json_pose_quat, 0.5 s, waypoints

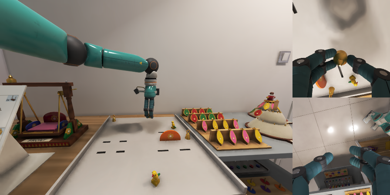R 363 -407 328, 1 1 -100, -65 76 0, 29, tips 0 -24 145, 12 23 146, -12 23 147. L 516 389 105, 0 0 -100, 86 51 1, 17, tips 0 18 145, 12 -16 146, -12 -16 145. Base. Head 46 11. Camera 173 67 287, 68 70 -20, 72 -70 0
{"right": {"position": [0.363, -0.407, 0.328], "rotation": [0.008, -0.345, 0.938, 0.004], "gripper": 0.029, "thumb": [0.000, -0.024, 0.145], "index": [0.012, 0.023, 0.146], "middle": [-0.012, 0.023, 0.147]}, "left": {"position": [0.516, 0.389, 0.105], "rotation": [0.001, 0.493, 0.870, 0.003], "gripper": 0.017, "thumb": [0.000, 0.018, 0.145], "index": [0.012, -0.016, 0.146], "middle": [-0.012, -0.016, 0.145]}, "base": [0.000, 0.000, 0.000], "head": [0.798, 0.200]}

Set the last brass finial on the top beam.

{"right": {"thumb": [0.000, -0.024, 0.146]}, "left": {"position": [0.433, 0.456, 0.176], "rotation": [0.001, 0.192, 0.981, 0.001], "gripper": 0.002, "thumb": [0.000, 0.005, 0.139], "index": [0.012, -0.005, 0.142], "middle": [-0.012, -0.008, 0.143]}, "head": [0.796, 0.200]}
